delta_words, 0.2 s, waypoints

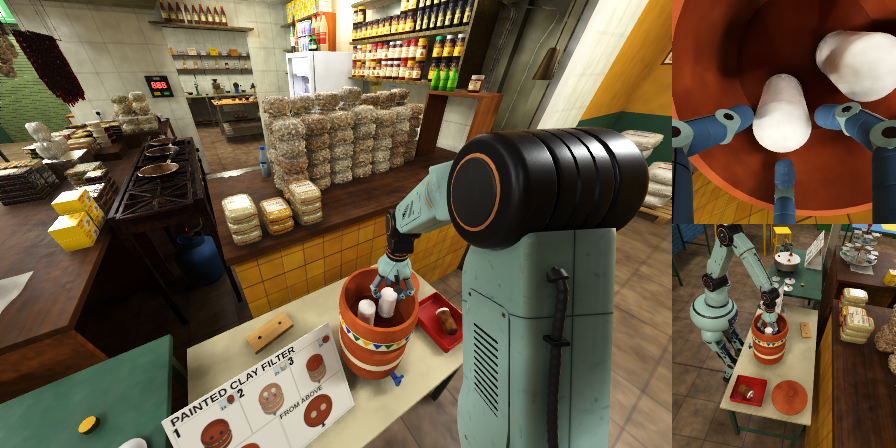R 164 567 446, 0 100 0, -81 0 59, 55, tips 0 -36 146, 31 18 146, -30 18 146. Base. Camera 889, 0 58 82, 100 0 0

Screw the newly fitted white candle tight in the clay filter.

R near 1 ccw 27t500500500i499500500m500500500 B500500500
